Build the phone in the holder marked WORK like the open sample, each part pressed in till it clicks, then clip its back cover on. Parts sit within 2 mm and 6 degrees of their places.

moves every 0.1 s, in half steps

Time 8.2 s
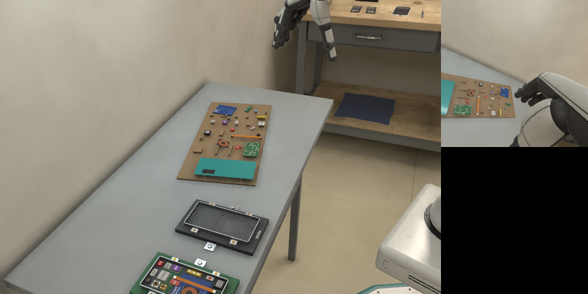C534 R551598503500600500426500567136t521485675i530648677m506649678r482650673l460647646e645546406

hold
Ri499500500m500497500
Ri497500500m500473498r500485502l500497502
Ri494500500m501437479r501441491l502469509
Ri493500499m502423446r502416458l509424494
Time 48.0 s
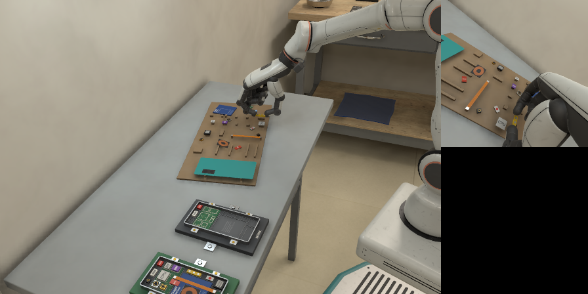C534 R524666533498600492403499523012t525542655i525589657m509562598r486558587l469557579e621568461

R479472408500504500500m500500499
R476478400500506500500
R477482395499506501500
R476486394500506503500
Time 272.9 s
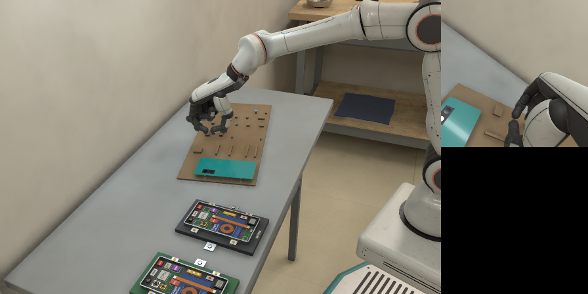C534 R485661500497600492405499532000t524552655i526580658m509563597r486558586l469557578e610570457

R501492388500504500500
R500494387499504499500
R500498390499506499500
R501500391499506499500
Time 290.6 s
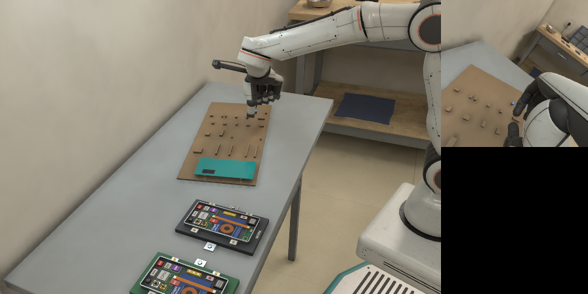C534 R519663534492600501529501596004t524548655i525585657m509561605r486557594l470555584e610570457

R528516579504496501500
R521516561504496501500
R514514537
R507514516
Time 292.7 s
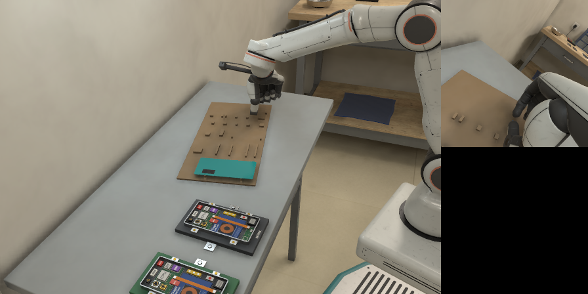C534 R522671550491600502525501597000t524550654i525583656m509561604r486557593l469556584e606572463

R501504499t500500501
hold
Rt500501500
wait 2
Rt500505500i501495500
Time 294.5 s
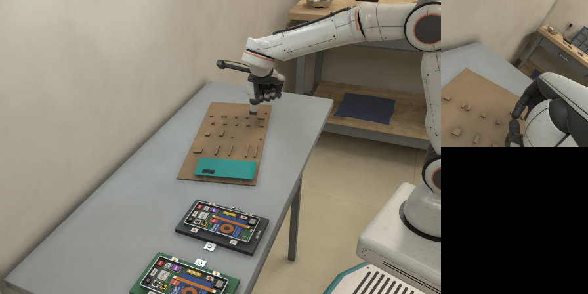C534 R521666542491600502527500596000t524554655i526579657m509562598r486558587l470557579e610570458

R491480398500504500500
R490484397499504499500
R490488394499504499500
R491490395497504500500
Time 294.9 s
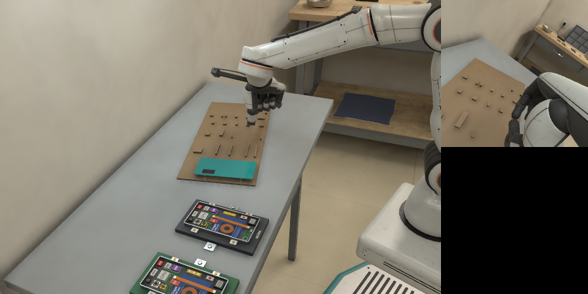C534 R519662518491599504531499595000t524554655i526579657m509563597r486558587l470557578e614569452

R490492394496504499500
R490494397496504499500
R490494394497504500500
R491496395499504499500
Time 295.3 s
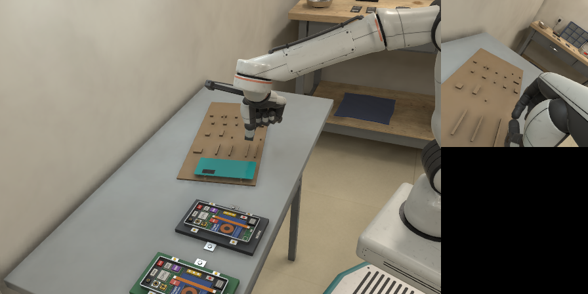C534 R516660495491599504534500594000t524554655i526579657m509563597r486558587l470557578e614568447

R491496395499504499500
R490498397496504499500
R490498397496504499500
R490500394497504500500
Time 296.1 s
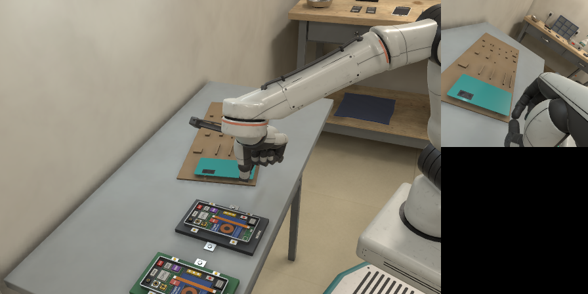C534 R512660452491600504540499592000t524554655i526579657m509563597r486558587l470557578e605571438

R490506397497504500500
R491508395497504500500
R490510397497504500500
R490512400497504500500
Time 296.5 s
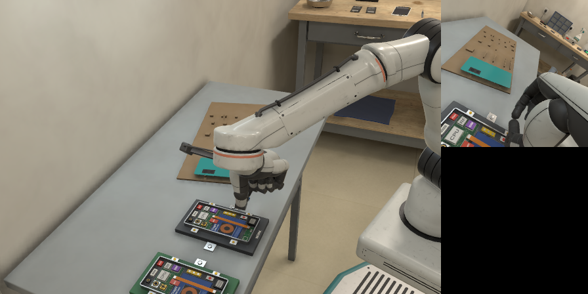C534 R509662427492600505543499590000t524554655i526579657m509563597r486558587l470557578e598575430

R490514405497504500500
R493516422497504500500
R494518441
R496518465497502500500
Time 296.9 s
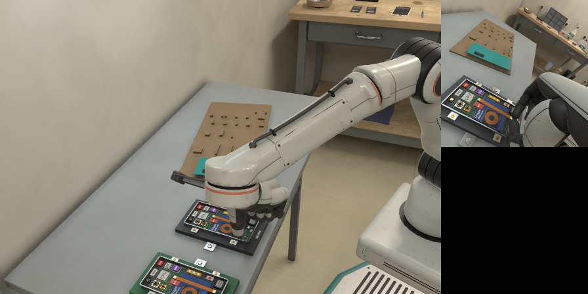C534 R508665411492600505546499589000t524554655i526579657m509563597r486558587l470557578e591581422

R499516484
R500510500
hold
hold
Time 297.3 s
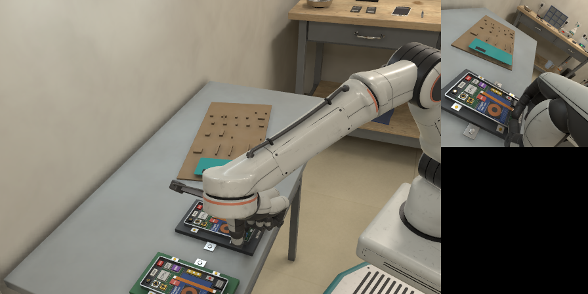C534 R507668407492600504547500588000t524554655i526579657m509563597r486558587l470557578e590582421

hold
hold
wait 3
R500504503
R500508503
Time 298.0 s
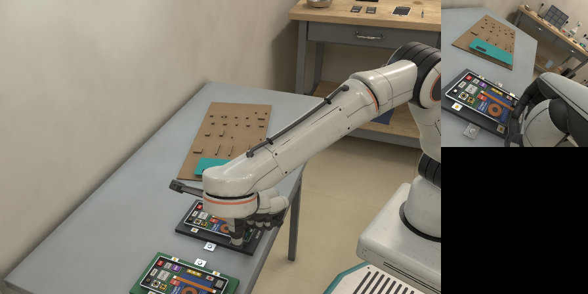C534 R507669408492600504547500588000t524554655i526579657m509563597r486558587l470557578e590582421

R501508501
R501502501
hold
hold
Rt500501499i500498499
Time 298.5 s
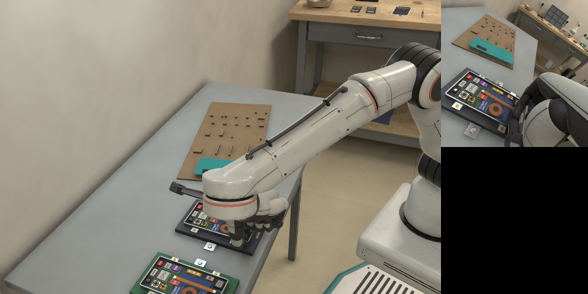C534 R507669408492600504547500588000t524554655i526579657m509563597r486558587l470557578e590582421

Rt500499500i500499500
Ri500501500
Rt500498500i500502500
Rt500497500i499504500m500500501r500500501l500500501
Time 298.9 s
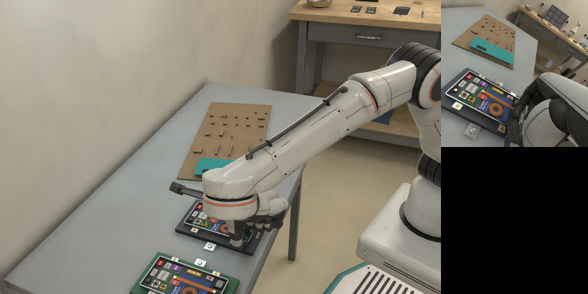C534 R507669408492600504547500588000t524553655i526580657m509562597r486558587l470557578e590582421

Rt500498500m500500503r500500503l500500502
Ri500502500
Rm500500503r500500503l500500502
R501496501m500500503r499500503l500500502
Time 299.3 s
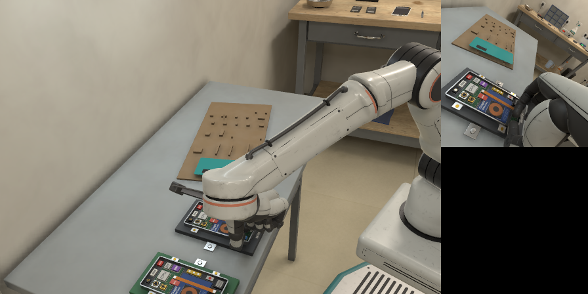C534 R507669408492600504547500588000t524551655i526582657m509562601r486558590l469557581e590582421

R501488501m500500503r499500503l500500502
R504480501499494501500m500500503r500500503l500500502
R506478503499486501500m500500503l501499502
R508476506500476500500
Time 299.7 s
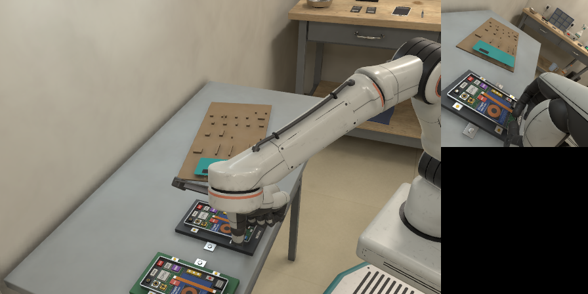C534 R507666408491600503540501592000t524551655i526582657m509562604r486558594l469557583e592580422

R511476508500468500500
R514478508500464500500l501499501
R516482510501464501500
R516486510501464501500
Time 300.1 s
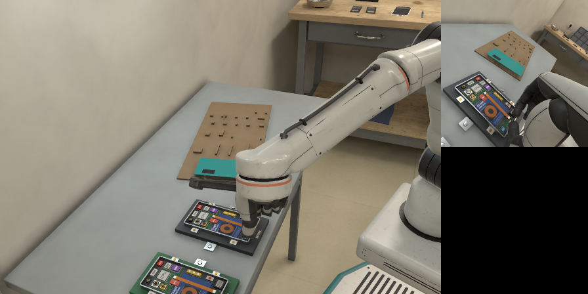C534 R510662410491600501514501599000t524551655i526582657m509562605r486558594l470555585e602574426

R514486511500464500500
R516488513500464500500
R518490513500464500500
R518492513501464501500
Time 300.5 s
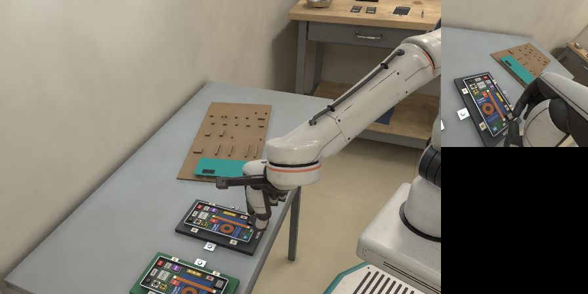C534 R513660412491600498487501599000t524551655i526582657m509562605r486558594l470555585e612570432

R517492511501464501500
R518494513500464500500
R518494513500464500500
R518494516500464500500
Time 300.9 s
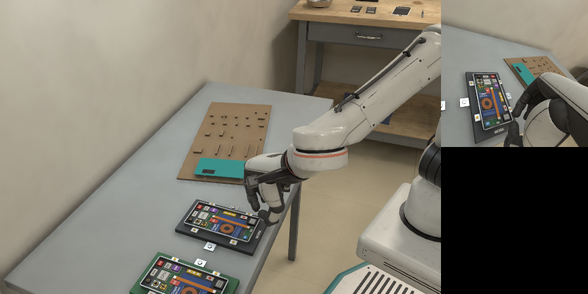C534 R516659414492600496463500593000t524551655i526582657m509562605r486558594l470555585e624567439

R520496514500464500500
R521496516499466501500
R521496516500464503500
R521496516501464501500
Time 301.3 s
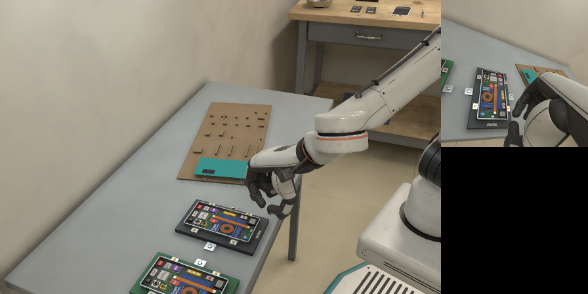C534 R521658417493600494436500577000t524551655i526582657m509562605r486558594l470555585e636566446

R521498516500466500500
R518498516500472500500
R516498513499480501500
R511498508499488501500
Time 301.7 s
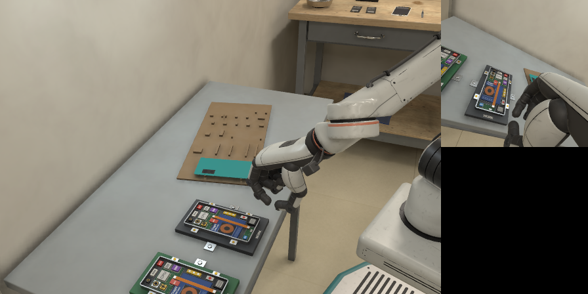C534 R524658420494600493422500563000t524551655i526582657m509562605r486558594l470555585e646567451

hold
hold
hold
Rt505503501i499505502m499500502
Rt534518501i497534512m498503524r499499507l500500502
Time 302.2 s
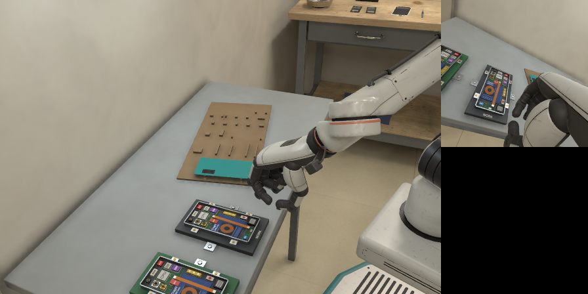C534 R525658420494600493422500562000t525552655i526583658m509562605r486558594l470555585e647567452

Rt558540490i499576509m496538563r497512549l499500520
Rt560560472i510603485m496611563r490572576l489530556
Rt533570456i508582472m499641522r490634546l475589553
Rt501559457i512545472m501617475r492627502l473615514
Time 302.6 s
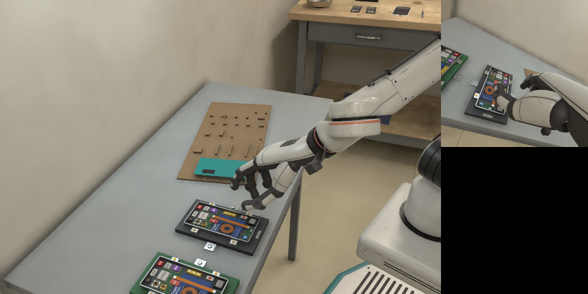C534 R525658420494600493422500563043t595610632i531687653m504662678r477624672l461585642e647567452

Rt490536472i507516485l480588481
Rt492512490i504501500m500514487l495531483
Rt498489508i492469526m499472520r501491506l499505495
Rt491468519i487422543m499404530r503435524l504471518
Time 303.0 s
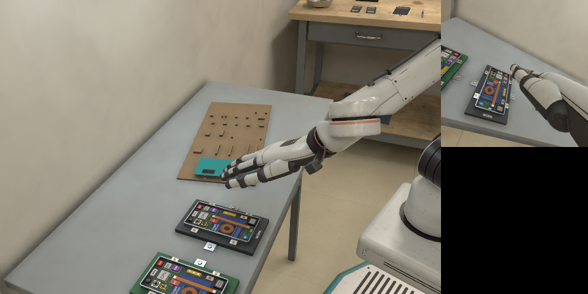C534 R525658420494600493422500563039t585642608i535696647m506710652r475694649l442668627e647567452

Rt475449518i488385533m501359486r508377495l516415513
Rt456439503i496399511m503385442r509379443l524391473
Rt459449493i501441496m501442431r507429430l520419442
Rt470468490i501482496m501487465r503481455l513470451
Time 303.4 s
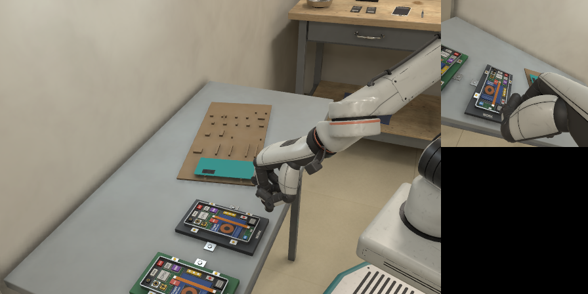C534 R525658420494600493422500563000t545577622i524574679m508565618r485558612l464557609e647567452

Rt486487494i500495498m501498494r501498488l505497481
Rt492497494m501499496r500500492l501500493
R494500503500502500500t498499496i500498500r500501493l500501494
R484500504500506503500i500502501
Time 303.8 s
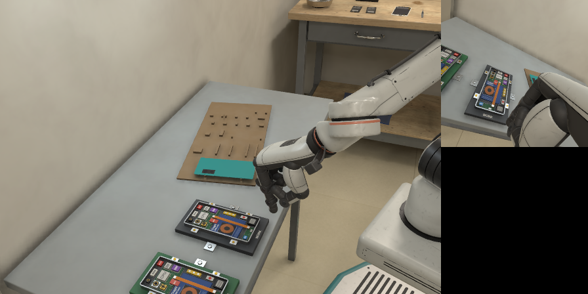C534 R524658420494600493422500563000t531562616i525566676m509562607r486557595l468555586e647567451

R472500506503512506500t499501498i500502501
R460498506504518510500
R455502506504524513500
R455508506506526514500
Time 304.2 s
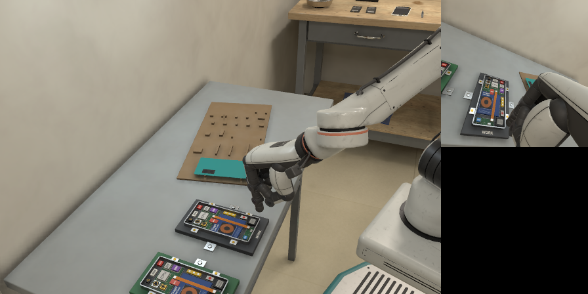C534 R516658421487599496431494572000t530562614i525567677m509562605r486557594l468555585e638566447

R463514506507524513500
R475520503506518508500
R487522501503512506500
R497516503
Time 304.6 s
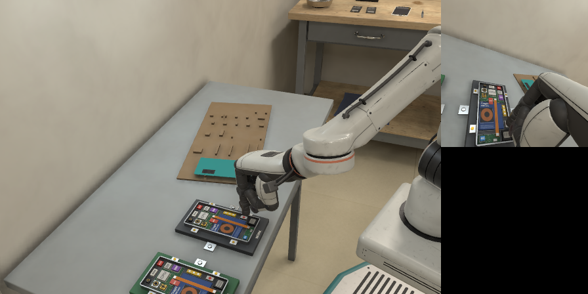C534 R509662422481598502443487581000t530562614i525567677m509562605r486557594l468555585e629566442

R501508501
hold
hold
hold
R501504504
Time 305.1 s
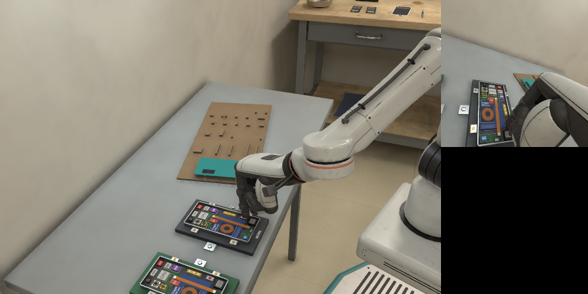C534 R509664422480598503443486581000t530562614i525567677m509562605r486557594l468555585e629566442

R503510506
R501518504
R501524501
R503530500
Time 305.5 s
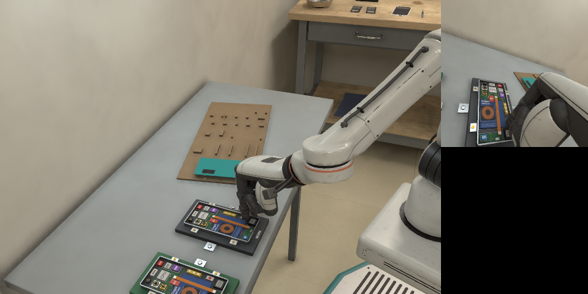C534 R509666423479598503444486581000t530562614i525566676m509562605r486557594l468555585e628566442

R503540500500498500500i499503501
R503542500
R503538500
R503518500i499504501
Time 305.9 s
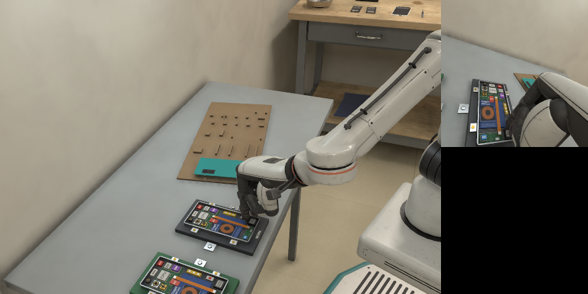C534 R509666423477597503443485581000t530562614i525566676m509562605r486557594l468555585e628566442

R501494501i499505501
R501486501
R503482500
R510488493i499503501
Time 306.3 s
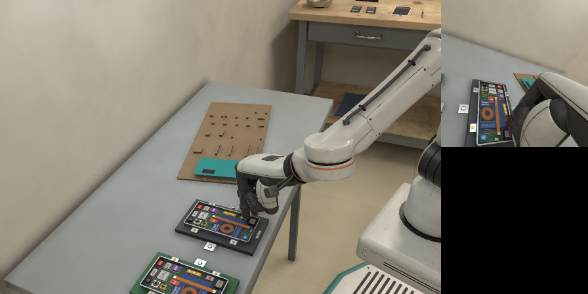C534 R509664422479598503443486581000t530562614i525566676m509562605r486557594l468555585e629566442

R518494487
R524498484i500502501
R521500484
R513504493
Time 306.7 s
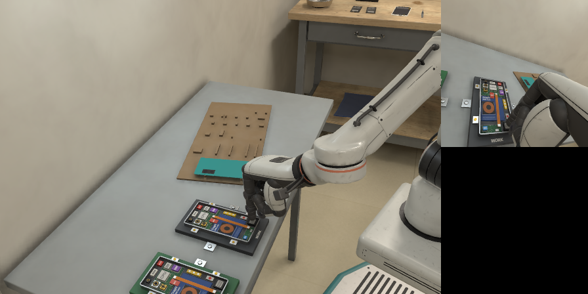C534 R513663419479598503443486581000t530563614i524568677m509562605r486557594l468555585e631566443

R506508500
R503518503
R501524501
R501532501
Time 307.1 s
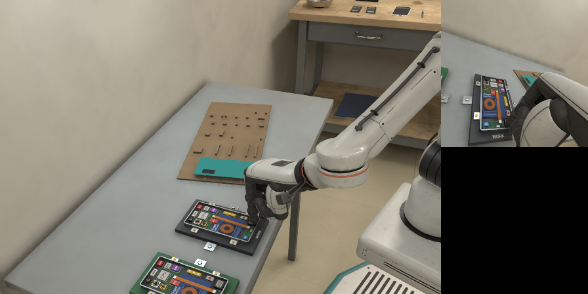C534 R514665419479598503443485581000t530563614i525567677m509562605r486557594l468555585e631566443

R501542501
R503544500
R503540500
R503518500i499503501
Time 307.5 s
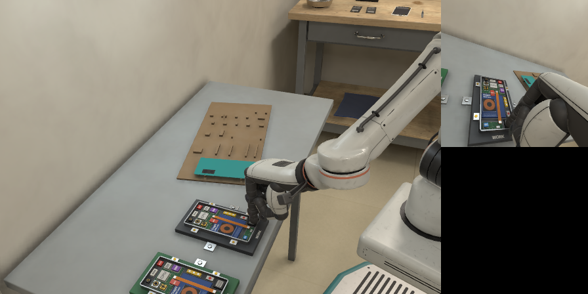C534 R514665419478597503443484581000t530563614i525566676m509562605r486557594l468555585e630566443

R503496500
R501488501
R500484500500500500500
R499488493504492501500
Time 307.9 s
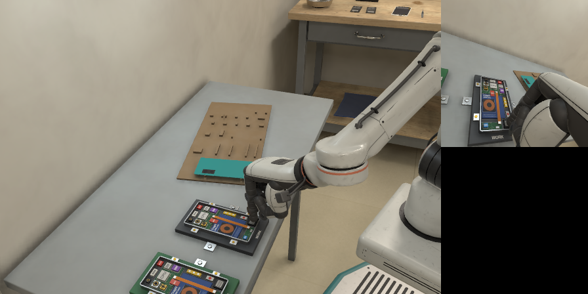C534 R514664419479598503443486581000t530563614i524569677m509562605r486557594l468555585e631566443

R496496484508484506500i500499500
R493500482511476508500
R493502479514472511500
R493502479514470514500
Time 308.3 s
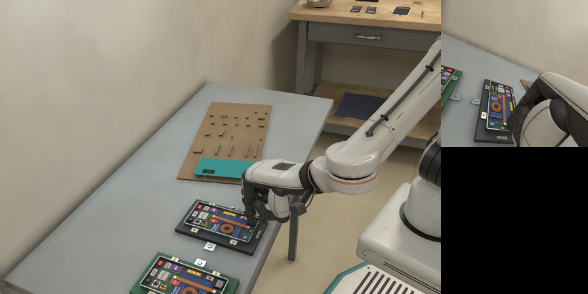C534 R512663415473596508432476569000t530563614i524568677m509562605r486557594l468555585e632566444

R494502480514470514500
R496500479511470514500
R496500479510470516500
R494502480508474514500
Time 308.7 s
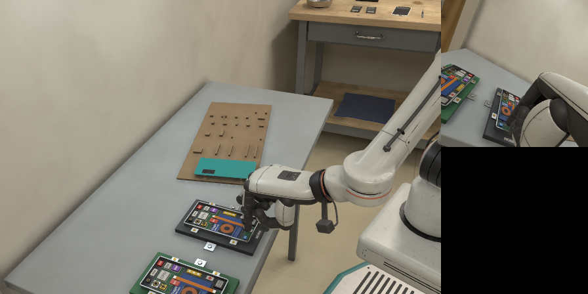C534 R510663410461592510421462549000t530563614i524568677m509562605r486557594l468555585e635566446

R494502483506480511500
R497500492503488506500
hold
R501500501
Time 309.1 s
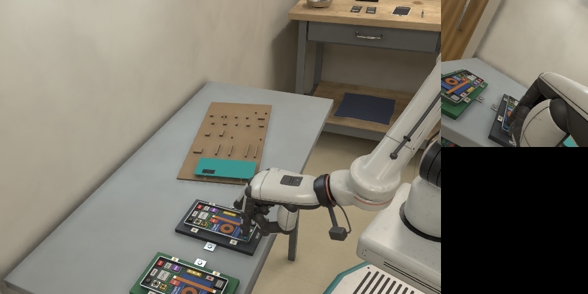C534 R508664408456589509419456539000t530563614i524568677m509562605r486557594l468555585e635566446

hold
hold
R501504501
R501510501
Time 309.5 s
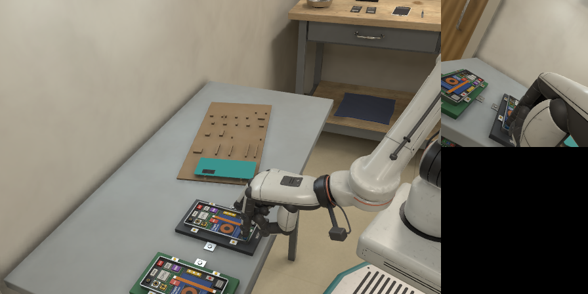C534 R509665407456589509419457539000t530563614i524568677m509562605r486557594l468555585e635566446

R501520501
R501528501500500503500
R501536501i500499500
R503544503
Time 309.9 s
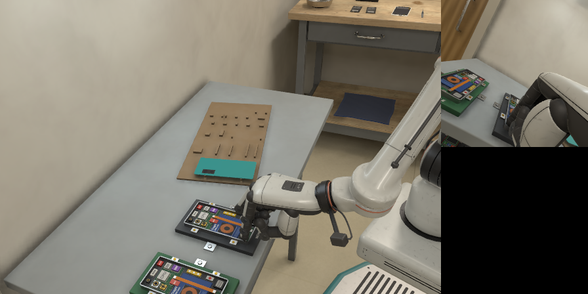C534 R508667407454588508420455540000t530563614i524570677m509562605r486557594l468555585e633566444

R501546504
R500540506
R499516507501500493500i501496499
R497492506
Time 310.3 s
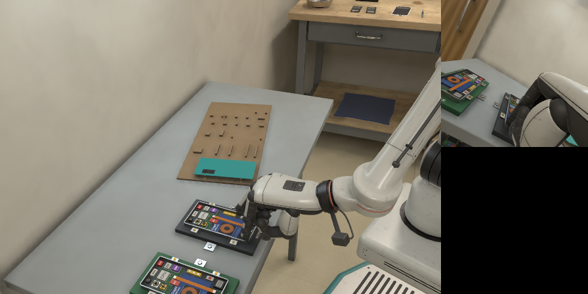C534 R509666407454589508420455539000t530563614i524569677m509562605r486557594l468555585e634566445

R497484506i501496499
R497486506500500497500i500497499
R489490511494500492500i499500500
R477492520490498482500i499502501
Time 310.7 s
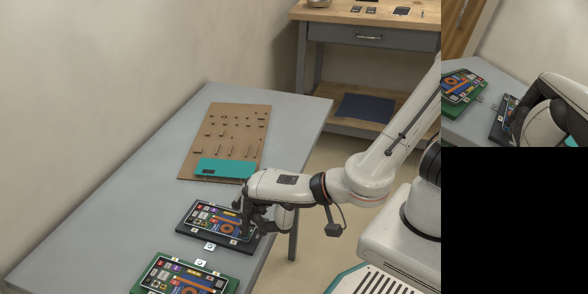C534 R507664408458590507418459540000t530563614i525566676m509562605r486557594l468555585e635566446

R469492528486498475500
R466490528483498472500
R465490527483498475500
R472492523487498482500
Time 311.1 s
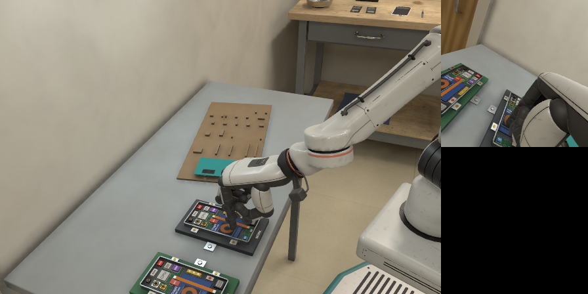C534 R500663414479598495411483542000t530563614i525567676m509562605r486557594l468555585e634566445

R486496514493498490500
hold
R501498501
hold
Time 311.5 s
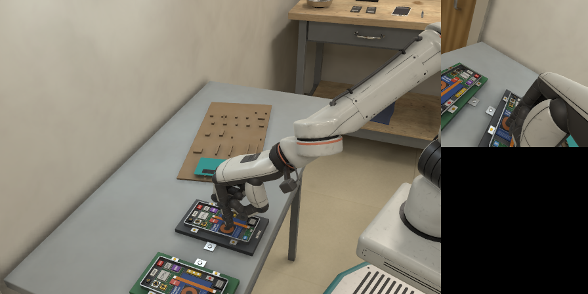C534 R499663415482598492410486542000t530563614i525567676m509562605r486557594l468555585e632566444

R501500501
R500506500
R499510501501500501500
R501518501
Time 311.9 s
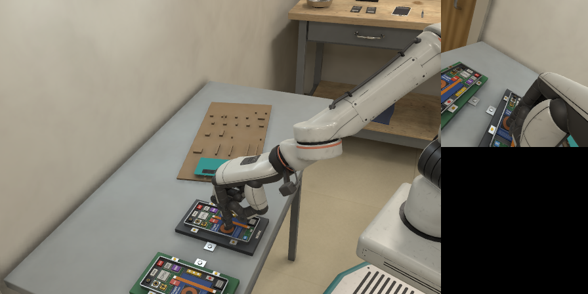C534 R499665415481598493410485541000t530563614i525567676m509562605r486557594l468555585e631566444

R501524501
R501532501
R503544500
R504544499
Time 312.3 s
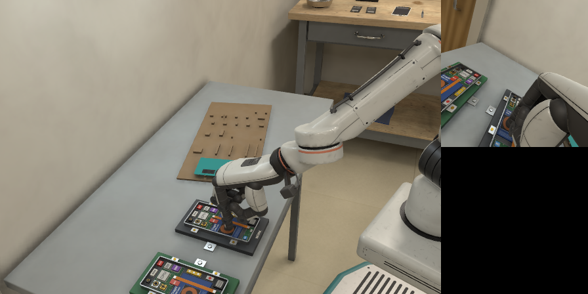C534 R498665415479597493411483541000t530562614i525564676m509562605r486557594l468555585e631566444

R504540499
R503518500
R503496500i499505502
R503488500i499505502
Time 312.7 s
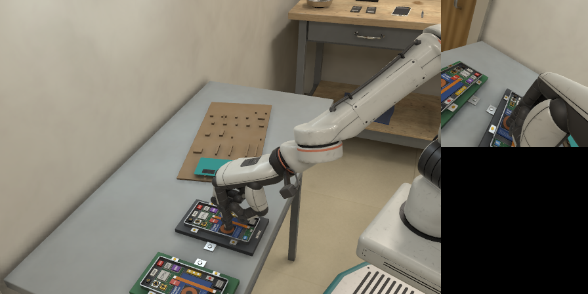C534 R499665415481598493410485541000t530562614i524568677m509562605r486557594l468555585e631566444

R503486503
R508488511496500493500i500499500
R513492521492500486500
R516494524492500483500
